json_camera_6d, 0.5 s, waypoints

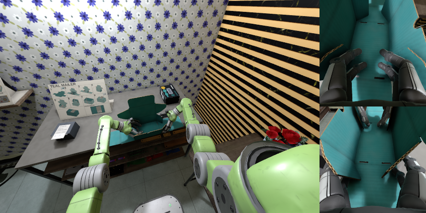R 10 145 851, -72 64 26, -36 -67 65, 126, tips 18 -70 147, 18 77 145, -18 57 148, -18 -60 150. L -155 183 808, 66 34 67, 35 65 -67, 41, tips 19 23 147, 18 -34 149, -18 -22 146, -18 22 146. Base. Camera 1528, 0 -72 -70
{"right": {"position": [0.010, 0.145, 0.851], "rotation": [-0.594, -0.374, -0.712, -0.359, -0.668, 0.651], "gripper": 0.126, "thumb": [0.018, -0.070, 0.147], "index": [0.018, 0.077, 0.145], "middle": [-0.018, 0.057, 0.148], "ring": [-0.018, -0.060, 0.150]}, "left": {"position": [-0.155, 0.183, 0.808], "rotation": [0.665, -0.676, -0.317, 0.345, 0.654, -0.673], "gripper": 0.041, "thumb": [0.019, 0.023, 0.147], "index": [0.018, -0.034, 0.149], "middle": [-0.018, -0.022, 0.146], "ring": [-0.018, 0.022, 0.146]}, "base": [0.000, 0.000, 0.000]}

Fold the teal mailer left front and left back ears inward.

{"right": {"position": [0.008, 0.162, 0.856], "rotation": [-0.594, -0.377, -0.711, -0.382, -0.646, 0.661], "gripper": 0.115, "thumb": [0.018, -0.063, 0.149], "index": [0.018, 0.063, 0.150], "middle": [-0.018, 0.055, 0.150], "ring": [-0.018, -0.059, 0.151]}, "left": {"position": [-0.118, 0.153, 0.800], "rotation": [0.827, -0.552, -0.108, 0.347, 0.652, -0.674], "gripper": 0.032, "thumb": [0.019, 0.023, 0.146], "index": [0.018, -0.024, 0.147], "middle": [-0.018, -0.022, 0.147], "ring": [-0.018, 0.022, 0.147]}, "base": [0.000, 0.000, 0.000]}
